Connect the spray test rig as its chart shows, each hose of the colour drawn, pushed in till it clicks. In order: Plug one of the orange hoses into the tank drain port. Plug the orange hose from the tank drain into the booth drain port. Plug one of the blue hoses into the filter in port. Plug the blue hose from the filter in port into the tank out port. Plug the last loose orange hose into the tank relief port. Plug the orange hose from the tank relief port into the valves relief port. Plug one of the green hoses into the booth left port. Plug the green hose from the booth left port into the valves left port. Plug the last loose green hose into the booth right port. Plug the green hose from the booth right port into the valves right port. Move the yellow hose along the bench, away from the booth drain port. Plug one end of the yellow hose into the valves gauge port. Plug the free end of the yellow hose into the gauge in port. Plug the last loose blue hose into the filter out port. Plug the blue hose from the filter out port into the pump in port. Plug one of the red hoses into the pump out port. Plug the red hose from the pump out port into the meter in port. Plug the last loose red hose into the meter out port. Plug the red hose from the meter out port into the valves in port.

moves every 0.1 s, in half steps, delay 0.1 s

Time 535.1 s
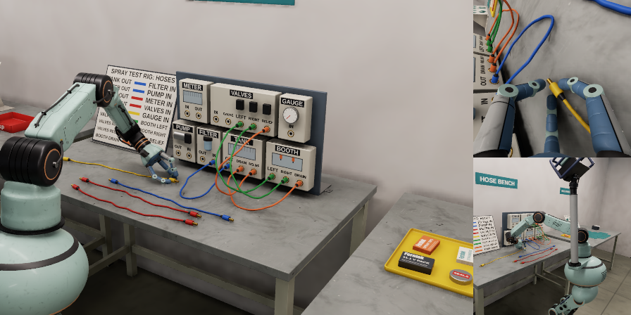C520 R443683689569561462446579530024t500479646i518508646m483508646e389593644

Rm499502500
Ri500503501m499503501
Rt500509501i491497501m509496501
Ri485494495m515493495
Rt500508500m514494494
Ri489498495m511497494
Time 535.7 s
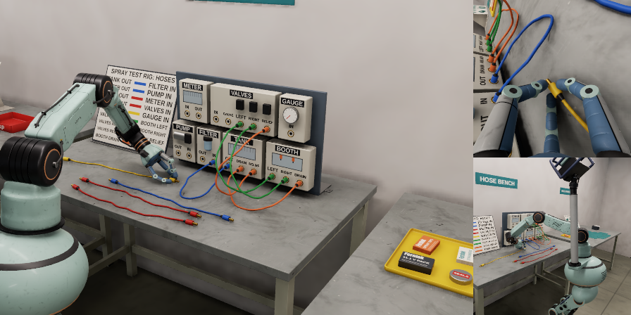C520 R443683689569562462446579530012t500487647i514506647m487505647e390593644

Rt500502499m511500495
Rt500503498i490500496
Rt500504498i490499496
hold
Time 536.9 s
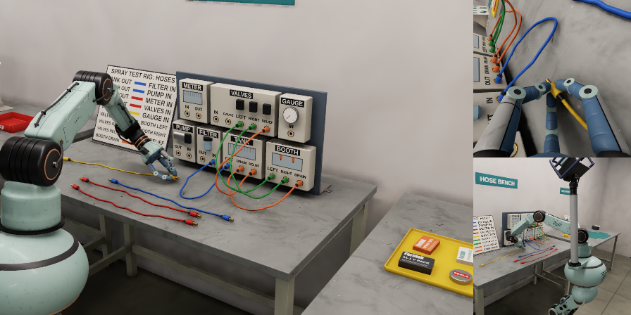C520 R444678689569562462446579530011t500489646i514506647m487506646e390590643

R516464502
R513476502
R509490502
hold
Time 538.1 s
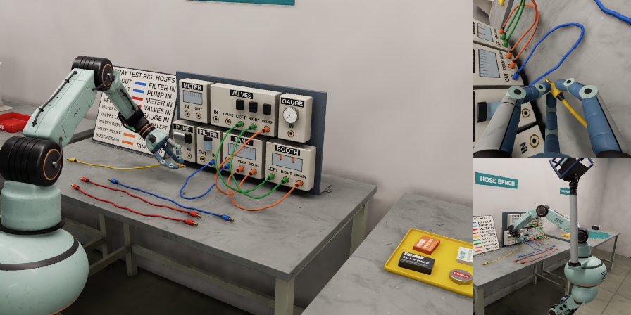C520 R452666687571565475437576520011t500489646i514506647m487506646e393573635

R544432478509454512500
R544432478510456513500
R544432478513458510500
R545430477515460506500
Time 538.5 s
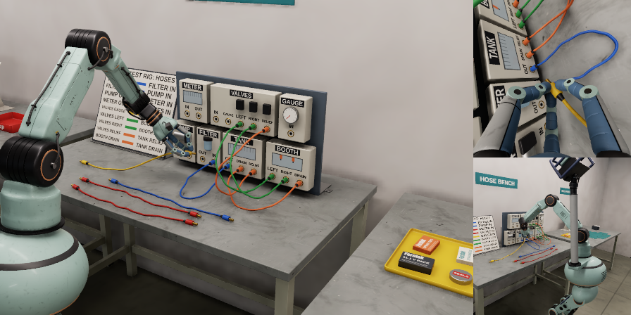C520 R461651683570572504428570502011t500489646i514506647m487506646e396552617

R545430477514460505500
R544432478513460502500
R544434478514462501500
R543434477514464498500
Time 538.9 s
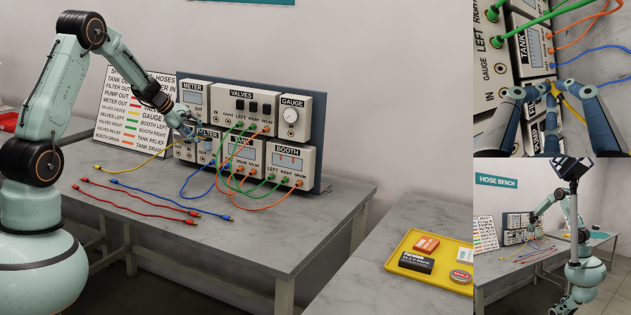C520 R471636679563571532429569488011t500490646i514507647m487506646e397540600

R541436479514464495500
R544444485509466492500
R542458494503466490500
R538484509505464494500
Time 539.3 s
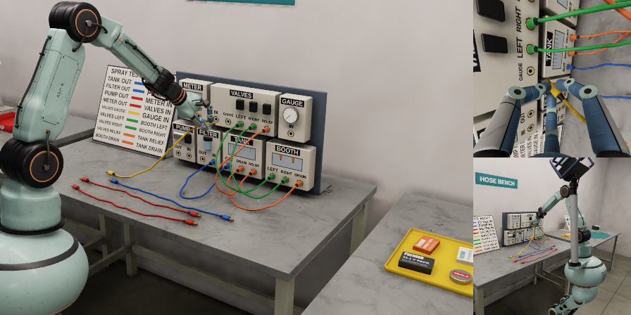C520 R479625676556565552438574474011t500490646i514507647m487506646e398536590

R533504520511462498500
R529518525510464500500
R525520527507472498500
R516522522504480498500
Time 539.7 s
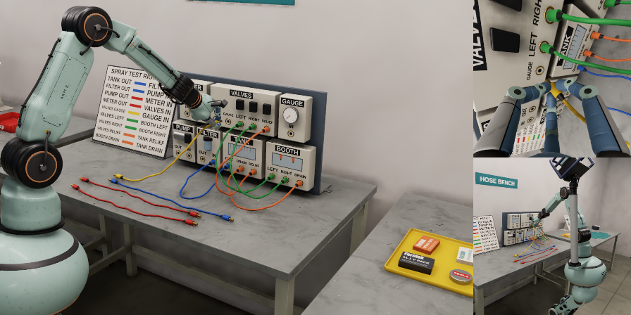C520 R485627681541561568447576463011t500490646i514507647m487506646e406540593

R512516517504486498500
R508508509502492497500
hold
hold
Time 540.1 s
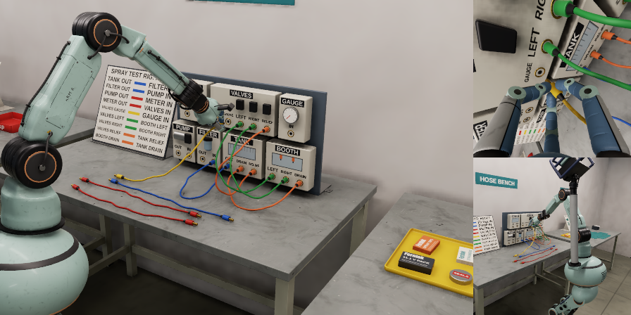C520 R487629684537559571451578461011t500490646i514507647m487506646e409543594

hold
R507498510498498503500
R514498518
R517498521498498503500
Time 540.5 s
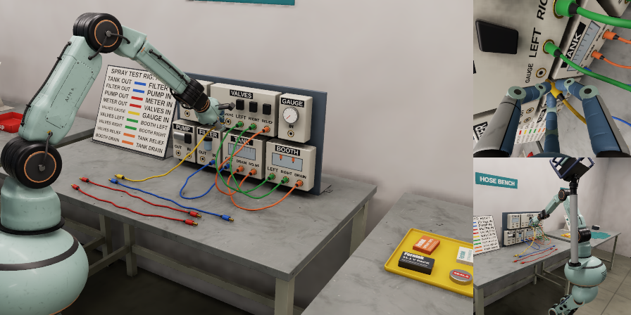C520 R488629686536561571450577460011t500490646i514507647m487506646e411544595

R515498519
R509500517500500500500
R504504518
R504500515
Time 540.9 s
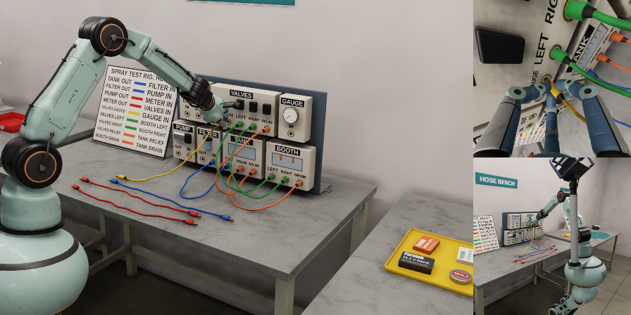C520 R491629690535561571450576459011t500490646i514507647m487506646e413546598

R507494510
R506494509506506495500t500497501
R500498507514512491500t500495502
R498504503514510491500t500495503i489496495
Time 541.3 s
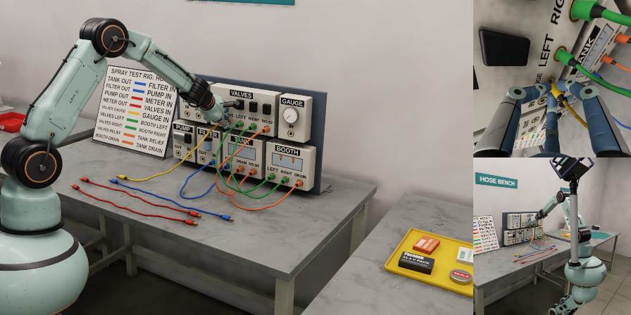C520 R491628691540556572451580465013t500488646i515508647m488507646e412546598

R502506501514496491500t500499501i489495495
R506504502512486491500t500502500
R509498502501482498500
R509496504492488504500
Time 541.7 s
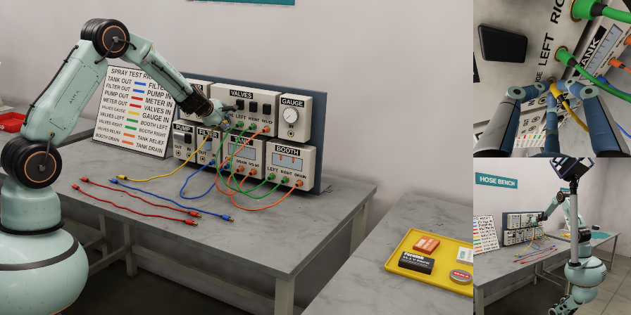C520 R492629691537551578456583466012t500488647i515508647m488507646e414547598

R504496505494502505500
R499500504499510502500
R499500502500508500500
hold
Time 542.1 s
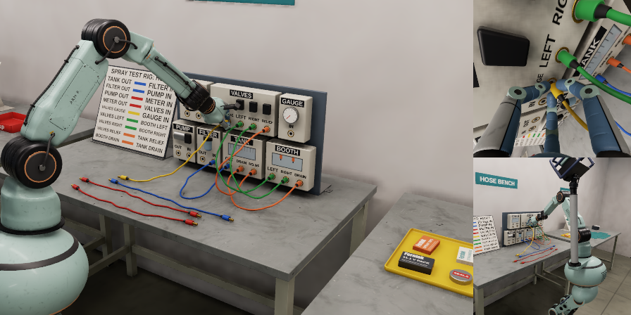C520 R492629692538554575454582465012t500488647i515507647m488506646e414547599

R502498501
hold
hold
Ri492497497m507498497
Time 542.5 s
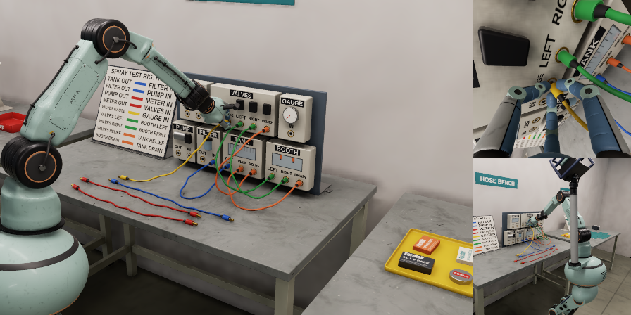C520 R492629692538554575454582465012t500488647i515507647m488506646e413547599

Ri498499499m502500499
Rt500499500i501501500m499501500
Rt500496500i503502500m497502500
Rt500495500i503502500m496502500
hold
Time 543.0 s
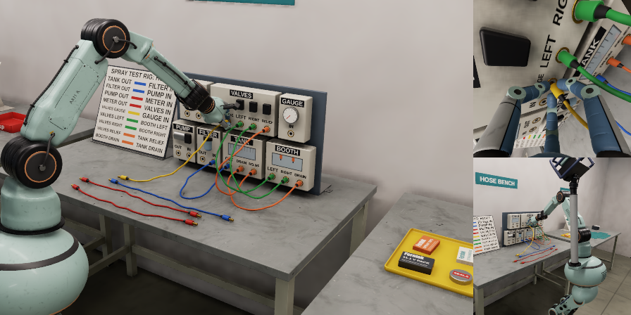C520 R492629692538554575454582466016t500487647i517509647m486508646e413547599

Rt500496501i501500500m499500500
Rt500496501i499499500m501499500
R498502499t500495501
R496504492497498500500
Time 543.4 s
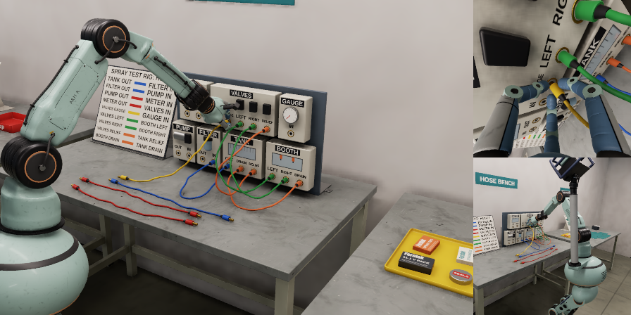C520 R492629692538554575454582465019t500484646i518509647m485508646e413547598

R494504485497496500500t500496501
R492506481497494500500t500497500
R491506483496494502500t500499500m500501500
R494504491t500500499
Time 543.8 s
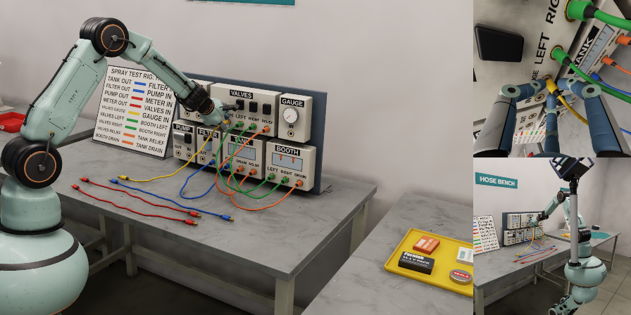C520 R490630688535556575455581462022t500480647i517508647m485508646e413546597

Rt500502499i499501499
hold
Rt500501500
Rt500504500i495498500m503498500
Rt500504500i496498500
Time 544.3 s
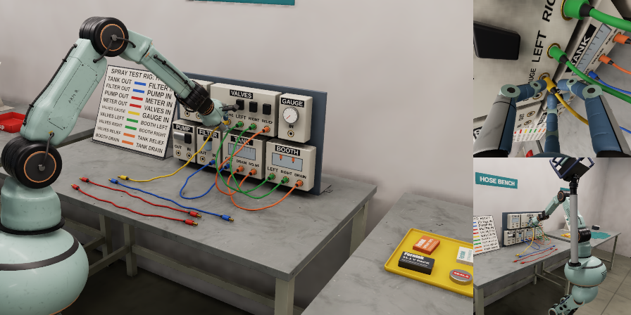C520 R490630688535556575454580461020t500482646i516509646m485509646e413546597

Rt500505500i496498500
Rt500505500i496497500m504498500
Rt500504500i496498500
Ri496498500m504498500
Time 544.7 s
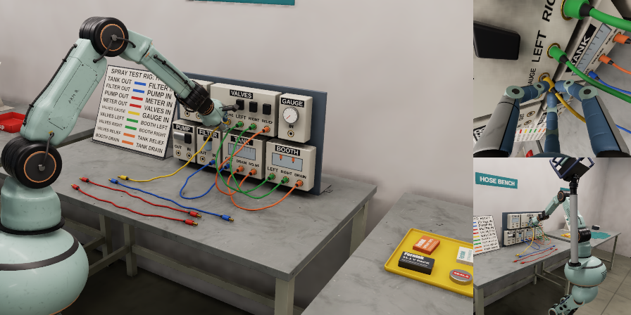C520 R490630688535556575454580461010t500487647i511506647m488507647e413546597

Rt500501500i499500500m501500500
Rt500505498i494497497m506497497
Rt500509495i489494493m511494493
Rt500511494i486492491m514492491
R500500500t500511494i486492491m514492491
R500496503t500508497i489494494m511494494
R502492507t500504499i493497497m507496497
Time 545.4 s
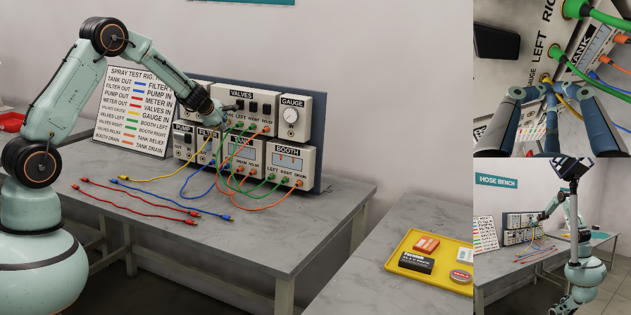C520 R490630688535556575454580461005t500490645i509504646m489506646e413546597

R509492512
R512494517t500503498
R514498521t500503498
R512500524
